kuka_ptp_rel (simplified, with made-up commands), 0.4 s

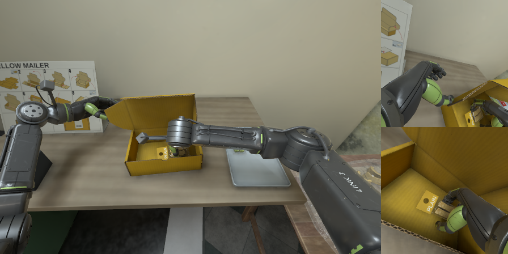R joints 77 15 -86 98 41 -85 81, 506 27 877, 0 1 -100, 100 4 0, 51, tips 15 13 124, 23 78 125, 6 79 124, -10 40 66, -21 39 60. L joints 41 34 -5 80 82 -71 28, 599 238 1006, 2 -89 -46, -100 -3 0, 59, tips 14 -11 125, 21 -84 125, 4 -85 125, -13 -84 122, -27 -87 109. Torso joints 376. Base. Head -3 41. Camera 104 -4 1354, 75 -4 -66, -5 -100 0

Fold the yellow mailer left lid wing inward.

R: PTP_REL {A1 -0.14, A2 0.22, A3 -0.05, A4 0.14, A5 -0.11, A6 0.14, A7 0.01}
R: GRIP(54.9)
R: SET_index({index_x 0.1, index_y 1.4, index_z 0.0})
R: SET_middle({middle_x -0.3, middle_y 0.9, middle_z 1.0})
L: PTP_REL {A1 -5.51, A2 -0.37, A3 -0.49, A4 11.91, A5 -3.61, A6 2.36, A7 8.40}
L: GRIP(61.6)
L: SET_thumb({thumb_x 0.3, thumb_y 1.3, thumb_z -0.1})
